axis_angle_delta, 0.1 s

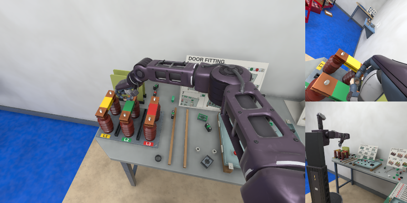R 580 40 228, -1 0 -100, 50 87 0, 8, tips 15 24 91, 15 52 92, 5 38 53, -9 35 47, -18 35 43. Base. Head -9 49. Camera 129 -14 714, 65 -10 -75, -15 -99 0

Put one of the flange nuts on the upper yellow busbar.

position: -0.1 0.0 0.0; gripper: 0.0; thumb: 0.0 0.7 -0.3; index: 0.1 -0.8 -0.4; middle: 0.0 0.0 0.0; ring: 0.0 0.0 0.0; little: 0.0 0.0 0.0
base: 0.2 0.1 1.2
